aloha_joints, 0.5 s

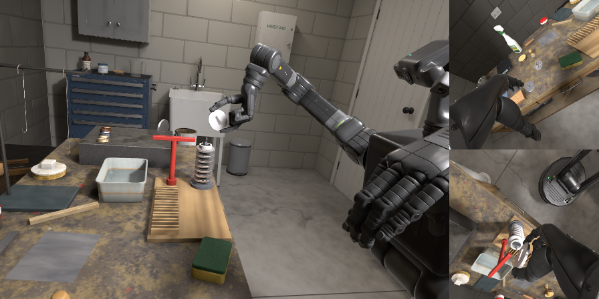R joints 143 58 -104 105 -75 88 46, 518 -283 222, 86 6 -51, -52 6 -85, 37, tips 16 10 125, 15 79 125, 7 45 63, -10 43 56, -22 42 51. L joints -26 110 84 123 100 -95 53, 381 281 238, 0 0 -100, -100 0 0, 96, tips 15 12 123, 21 -106 124, 4 -106 125, -13 -107 122, -28 -104 102. Torso joints 178. Base. Camera 657 542 411, -19 -93 -32, -98 16 12
[-0.461, 1.913, 1.462, 2.153, 1.748, -1.656, 0.926, 1.00, 0.015, 0.012, 0.123, 0.021, -0.106, 0.124, 0.004, -0.106, 0.125, -0.013, -0.107, 0.122, -0.028, -0.104, 0.102, 2.502, 1.008, -1.813, 1.830, -1.301, 1.537, 0.810, 0.39, 0.016, 0.010, 0.125, 0.015, 0.079, 0.125, 0.007, 0.045, 0.063, -0.010, 0.043, 0.056, -0.022, 0.042, 0.051, 0.178, 0.000, 0.000, 0.000]

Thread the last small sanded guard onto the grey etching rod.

[-0.461, 1.913, 1.461, 2.153, 1.747, -1.655, 0.926, 1.00, 0.015, 0.012, 0.123, 0.021, -0.106, 0.124, 0.004, -0.106, 0.125, -0.013, -0.107, 0.122, -0.028, -0.104, 0.102, 2.395, 1.304, -1.782, 1.987, -1.253, 0.995, 1.133, 0.23, 0.016, 0.028, 0.123, 0.017, 0.061, 0.123, 0.007, 0.045, 0.063, -0.011, 0.042, 0.056, -0.022, 0.041, 0.051, 0.179, 0.000, 0.000, 0.000]
